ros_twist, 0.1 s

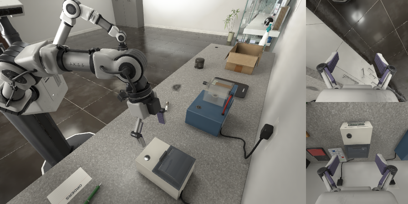R 660 -561 186, 18 -18 -97, 71 71 0, 96. L 563 247 59, 0 0 -100, 0 100 0, 96. Camera 627 -856 545, 10 78 -62, 99 -15 -3

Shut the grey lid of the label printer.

finished: true
